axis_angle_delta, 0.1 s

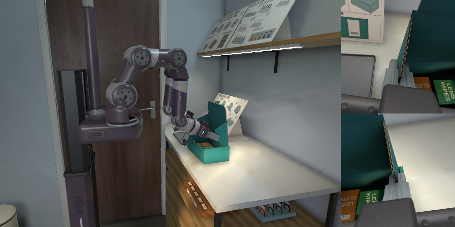R 508 -107 1013, 88 7 -48, 9 -100 1, 3. L 515 117 1014, 88 -9 -47, -11 -99 -1, 7. Base. Camera 62 -1061 1363, 21 95 -22, 98 -22 0

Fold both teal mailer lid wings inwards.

right position: -0.4 1.0 -0.6; rotation: 0.12 -0.51 -0.85 12.1; gripper: 0.4
left position: -0.5 -1.1 -0.9; rotation: -0.17 -0.48 0.86 12.0; gripper: 0.5
base: 0.0 0.0 0.0
